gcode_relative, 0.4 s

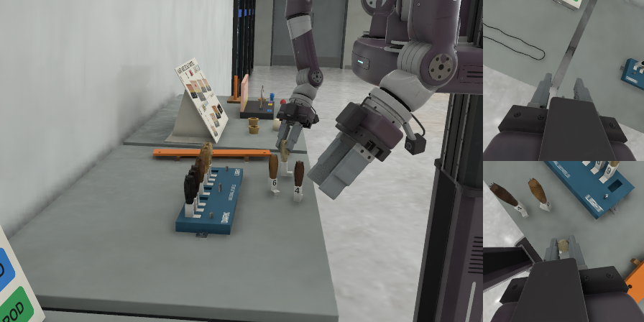R 300 -206 98, 29 52 -80, 87 -50 -1, 22. L 251 482 231, 60 15 -78, 26 -97 1, 46. Base. Camera 327 1191 474, 7 -95 -29, -100 -8 3

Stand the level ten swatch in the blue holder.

T1 G91 G1 X64.9 Y14.0 Z28.2 A0.1 B0.1 C1.3 S12.2
T2 G91 G1 X-0.4 Y0.1 Z0.0
